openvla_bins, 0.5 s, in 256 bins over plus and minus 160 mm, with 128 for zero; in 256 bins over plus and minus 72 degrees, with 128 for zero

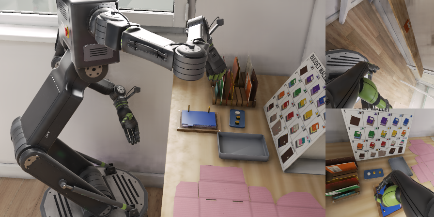R 195 -123 1527, -5 53 84, 67 64 -37, 0, tips 15 36 125, 16 58 125, 6 43 74, -9 40 65, -21 39 60. L -146 106 1794, 1 57 -82, -51 -70 -50, 96, tips 15 12 123, 21 -106 124, 4 -106 125, -13 -107 122, -28 -104 102. Base. Camera 1616, 3 -86 -51

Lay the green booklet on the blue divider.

153 106 175 115 108 102 0 128 128 128 128 128 128 128 128 128 128 128 128 128 128 128 128 128 128 128 128 128 255 128 128 128 128 128 128 128 128 128 128 128 128 128 128 128 128 128 128
